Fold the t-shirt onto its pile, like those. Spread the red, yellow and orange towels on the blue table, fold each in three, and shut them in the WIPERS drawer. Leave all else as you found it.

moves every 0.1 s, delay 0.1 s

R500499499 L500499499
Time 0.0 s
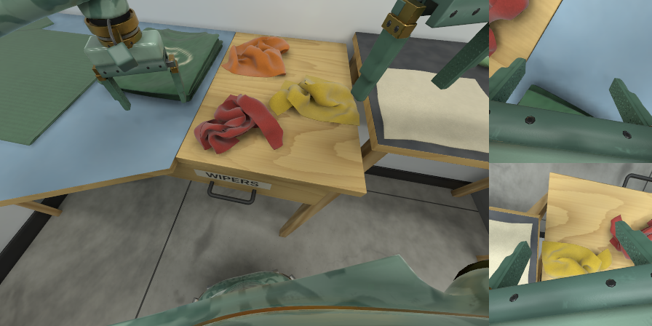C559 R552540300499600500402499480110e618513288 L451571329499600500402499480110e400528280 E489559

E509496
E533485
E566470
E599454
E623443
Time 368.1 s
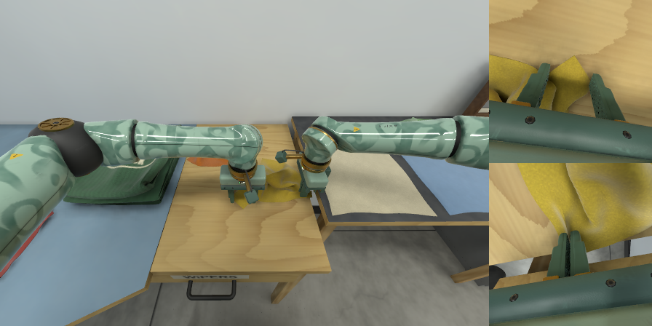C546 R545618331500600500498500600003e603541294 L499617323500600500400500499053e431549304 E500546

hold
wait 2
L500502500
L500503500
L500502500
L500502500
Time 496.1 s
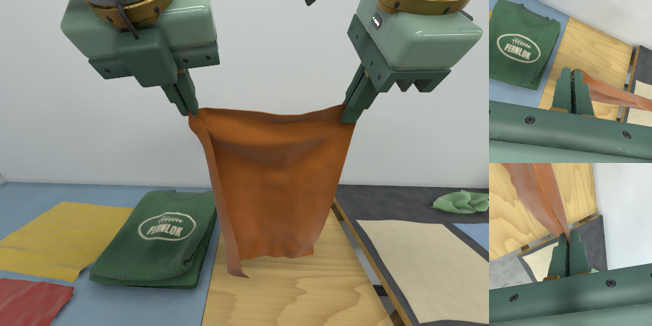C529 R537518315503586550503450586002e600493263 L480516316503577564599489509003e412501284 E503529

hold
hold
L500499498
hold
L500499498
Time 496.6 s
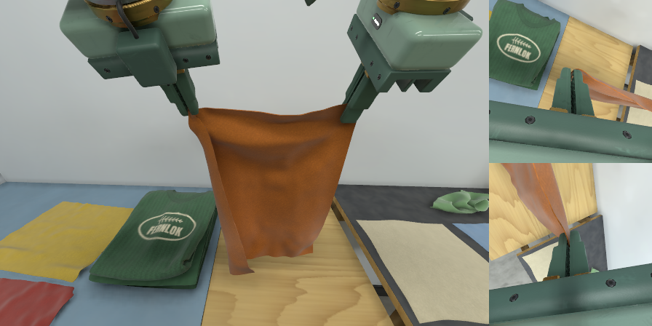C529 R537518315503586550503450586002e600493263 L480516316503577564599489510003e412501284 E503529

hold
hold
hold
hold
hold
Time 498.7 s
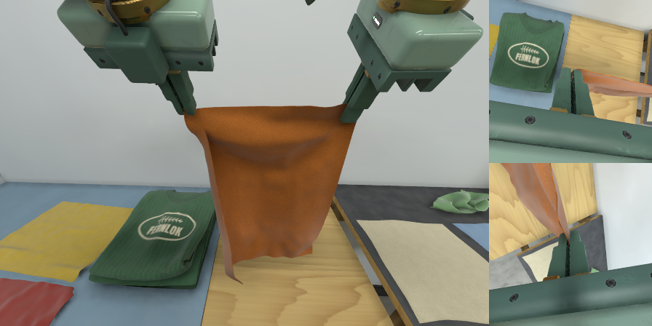C529 R537518315503586550503450586002e600493263 L479516316500578562600504494003e412500283 E503529

L497500501498512512500
L497500501499511512500
L496500501499511512500e500497497
L496500501499511512500e500496496
R500499499500500500500 L496499501499511512500e500496497
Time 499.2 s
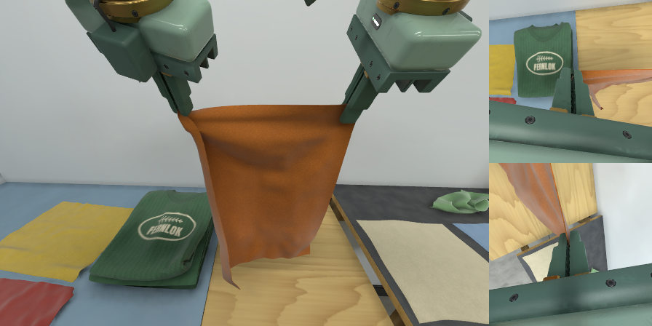C529 R537518315502586550503450586002e600493263 L477516317496580560593526472003e412499282 E503529

L496499501499511511500e500495496
L495499501499509510500
L495499501499507508500
L496499501499505506500
R503500500 L497500500500502504500
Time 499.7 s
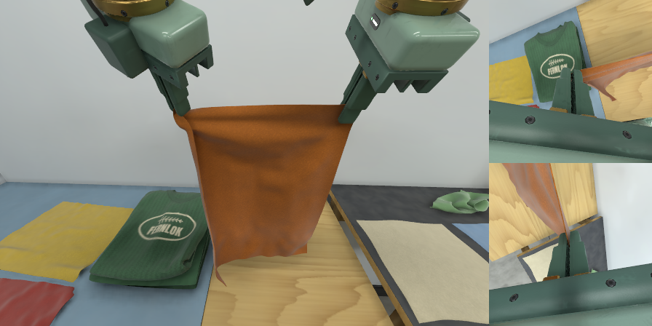C529 R536518315502587550503450586002e600493264 L476516318494580559581539456003e413498281 E503529

hold
hold
Le499496496
hold
hold
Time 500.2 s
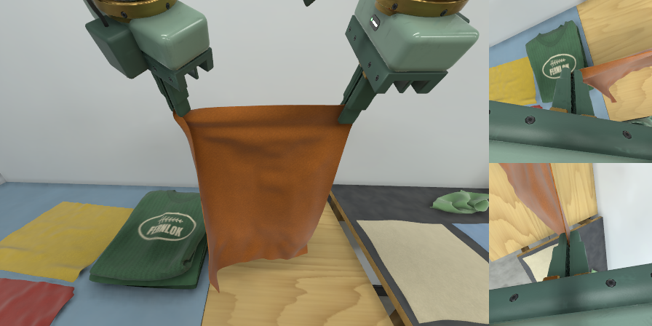C529 R536518316501587550503450586002e600493264 L476516318493580559579540455003e413497281 E503529

hold
hold
hold
hold
hold
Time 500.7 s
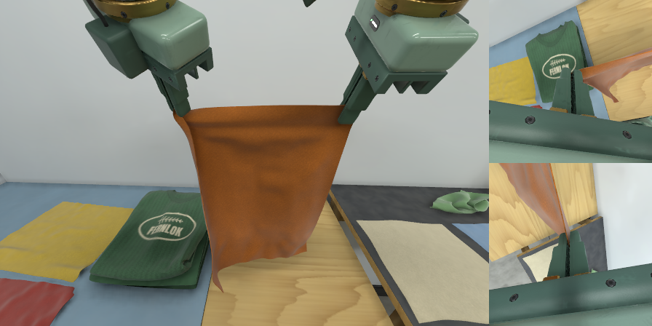C529 R536518316502587550503450586002e600493264 L476516318493580559579540455003e413497281 E503529

hold
hold
hold
hold
hold
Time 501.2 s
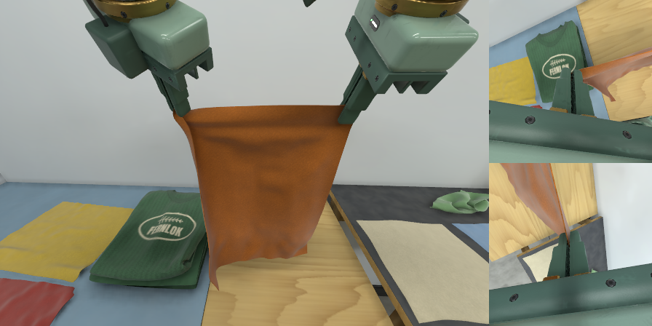C529 R536518316501587550503450586002e600493264 L476516318493580559579540455003e413497281 E503529

hold
hold
hold
hold
hold
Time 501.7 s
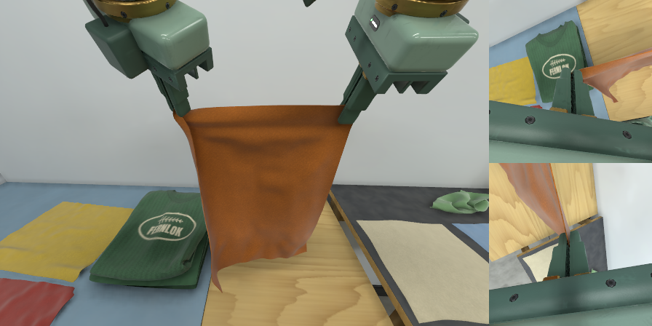C529 R536518316501587550503450586002e600493264 L476516318493580559579540455003e413497281 E503529

hold
hold
hold
hold
hold
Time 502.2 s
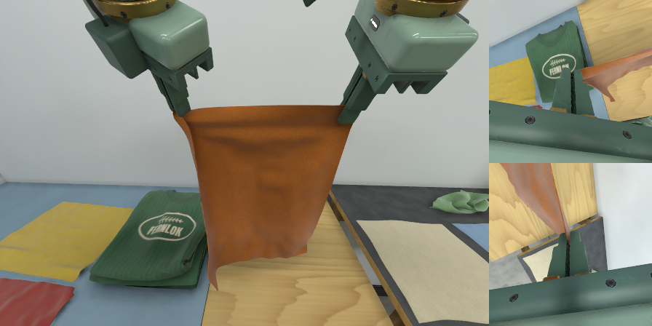C529 R536518316501587550503450586002e600493264 L476516318493580559579540455003e413497281 E503529

hold
hold
hold
hold
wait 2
L499500500499501503500
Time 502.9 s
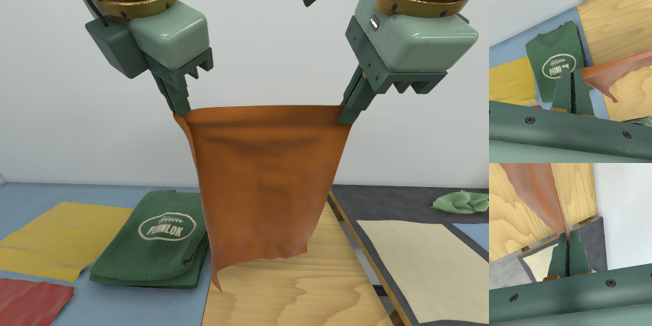C529 R536518316501587550503450586002e600493264 L476516318493580559579540455003e413497281 E503529

R504500499 L501500500497503504500
L502500501496506505500e505498500
R504499500500501499500 L503499501495508506500
L501499500494510506500e502499500
L499500500494512505500
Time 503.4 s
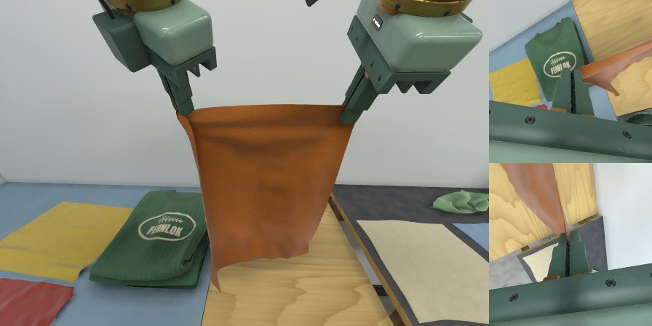C529 R537518316502587550503450586002e600493263 L478516318493583555572542445003e415496281 E503529

L498500500494513505500e497503501
L498499500494514505500
R502500499 L498498500494514505500e499501500
L498499500494513505500
L498499500494512505500e499497497
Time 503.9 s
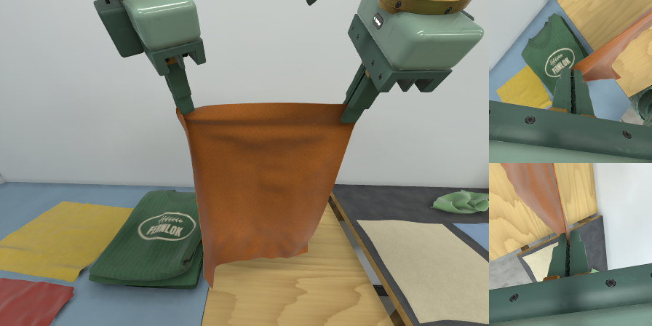C529 R537518315502587550503450586002e600493263 L478516318499589546552540424003e415497282 E503529

L498499500495511504500
L498498499496508503500
L498499500497506503500
hold
hold
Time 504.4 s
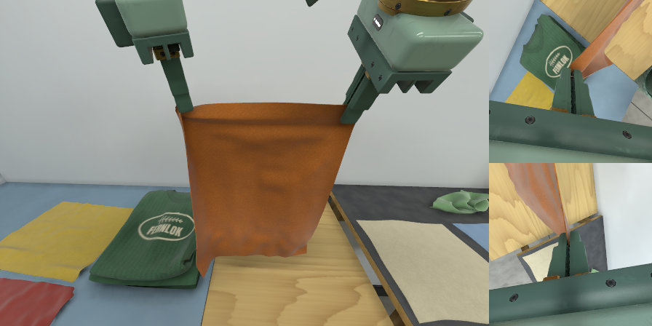C529 R537518315502587550503450586002e600493263 L478516318501593538535535413003e415497282 E503529

hold
hold
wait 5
R501496498 L498496498500502502500
R500493496 L499493496500504503500e501493494
R500491495500501500500 L500491495501505503500e501490491
